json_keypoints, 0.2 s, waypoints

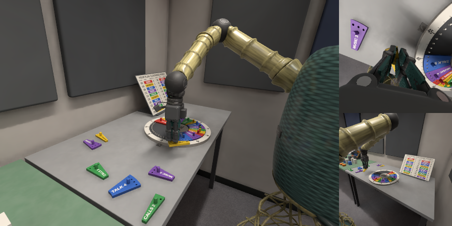R 580 45 84, -1 1 -100, 9 -100 -1, 11. Camera 353 644 417, 36 -87 -33, -92 -40 5
{"arm": {"points": [581.3, 44.0, 204.1, 578.9, 60.6, 84.3, 581.7, 30.1, 83.9]}}

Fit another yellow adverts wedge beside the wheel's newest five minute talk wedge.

{"arm": {"points": [594.9, 11.1, 203.3, 589.7, 20.7, 83.4, 598.1, 2.6, 83.2]}}
